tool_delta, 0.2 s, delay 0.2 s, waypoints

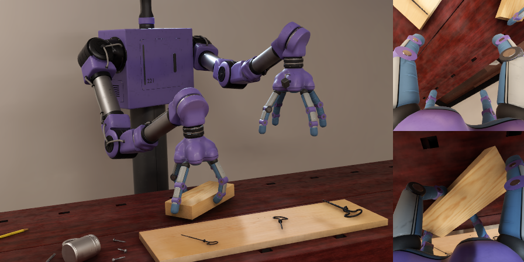R -2 453 1440, 7 100 2, 84 -5 -53, 83, tips 0 -50 178, 132 0 169, 0 52 178, -133 0 168. L 296 278 1585, 0 100 0, -93 0 -37, 195, tips 0 110 179, 110 0 179, 0 -110 179, -110 0 179. Camera 490, -1 18 98, 100 3 0

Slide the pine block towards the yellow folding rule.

R477445486499499522486t500520493i493500505m500471490r508500505 L500500500
